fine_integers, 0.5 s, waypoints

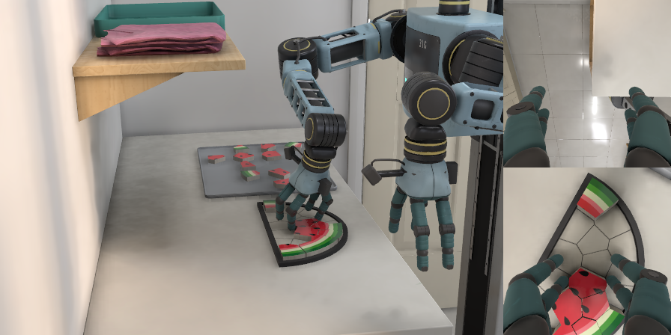R 378 31 28, 17 -30 -94, -87 -50 0, 65, tips 19 -41 131, 19 41 131, -19 38 133, -19 -37 132. L 282 480 162, 0 0 -100, 0 -100 0, 112, tips 19 66 131, 19 -66 131, -19 -66 131, -19 66 131. Base. Camera 637 1388 602, -11 -94 -32, -99 12 -2
37795,3115,2807,25396,-14700,4475,6501,1858,-4053,13097,1857,4068,13098,-1857,3768,13272,-1857,-3659,13224,28155,48019,16168,31398,2,-33,11170,1857,6610,13104,1857,-6609,13103,-1857,-6609,13104,-1857,6614,13101,0,0,0

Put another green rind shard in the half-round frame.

37852,-494,6361,24773,-15556,4373,4764,1858,-3102,13099,1857,3168,13101,-1857,3118,13143,-1857,-3059,13160,28163,48021,16162,31411,4,-22,11170,1857,6610,13104,1857,-6609,13104,-1857,-6609,13104,-1857,6614,13101,-4,-3,1
